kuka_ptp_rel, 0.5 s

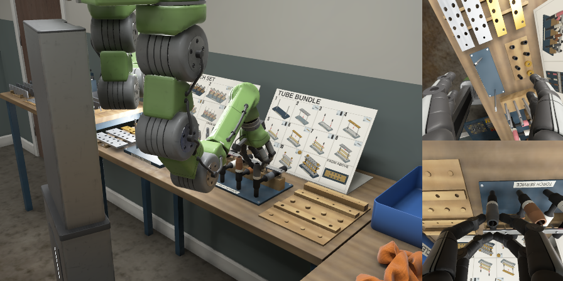R joints -34 -11 40 90 132 122 63, 472 35 974, 34 10 -93, -29 96 0, 21, tips 18 -18 146, 18 19 146, -18 8 143, -18 -7 143. L joints 61 -4 78 44 107 163 -139, 301 588 1069, 0 0 -100, 100 -9 0, 126, tips 18 74 147, 18 -74 147, -18 -74 147, -18 74 147. Torso joints 804. Base. Camera -263 -995 1529, 44 82 -35, 88 -48 0

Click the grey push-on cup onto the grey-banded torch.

R: PTP_REL {A1 -0.67, A2 -0.39, A3 8.65, A4 -0.92, A5 -8.18, A6 12.21, A7 -8.03}
R: GRIP(47.2)
R: SET_thumb({thumb_x 0.0, thumb_y -15.8, thumb_z 1.6})
R: SET_index({index_x 0.0, index_y 16.6, index_z 0.4})
R: SET_middle({middle_x 0.0, middle_y 23.2, middle_z 4.7})
R: SET_ring({ring_x 0.0, ring_y -24.9, ring_z 4.3})
L: PTP_REL {A1 -0.01, A2 0.10, A3 -0.10, A4 -0.02, A5 0.01, A6 -0.02, A7 0.03}
